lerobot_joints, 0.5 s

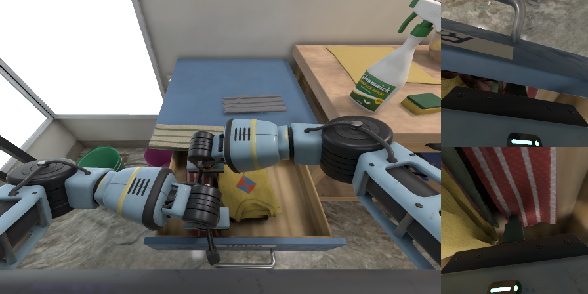R joints 107 2 -106 79 -113 70 -96, 517 45 18, 21 0 -98, 0 100 0, 0. L joints 92 21 -98 118 55 -88 101, 338 34 16, 6 -1 -100, -1 100 -1, 0. Torso joints 355. Base. Head 0 52. Camera 207 0 570, 62 0 -79, 0 -100 0
{"right_j1.pos": 107.5, "right_j2.pos": 2.3, "right_j3.pos": -105.7, "right_j4.pos": 79.2, "right_j5.pos": -113.5, "right_j6.pos": 70.3, "right_j7.pos": -95.5, "right_grip.pos": 0, "left_j1.pos": 92.4, "left_j2.pos": 20.6, "left_j3.pos": -97.6, "left_j4.pos": 118.4, "left_j5.pos": 54.7, "left_j6.pos": -88.1, "left_j7.pos": 100.8, "left_grip.pos": 0, "t1.pos": 354.8, "forward.pos": 0.0, "left.pos": 0.0, "turn_left.pos": 0.0, "pan.pos": 0.0, "tilt.pos": 51.9}

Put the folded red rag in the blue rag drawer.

{"right_j1.pos": 107.1, "right_j2.pos": 0.8, "right_j3.pos": -105.6, "right_j4.pos": 77.5, "right_j5.pos": -113.3, "right_j6.pos": 70.3, "right_j7.pos": -95.8, "right_grip.pos": 0, "left_j1.pos": 92.3, "left_j2.pos": 23.5, "left_j3.pos": -97.7, "left_j4.pos": 120.0, "left_j5.pos": 54.4, "left_j6.pos": -87.5, "left_j7.pos": 99.7, "left_grip.pos": 0, "t1.pos": 354.7, "forward.pos": -0.1, "left.pos": 0.0, "turn_left.pos": 0.0, "pan.pos": 0.0, "tilt.pos": 51.9}
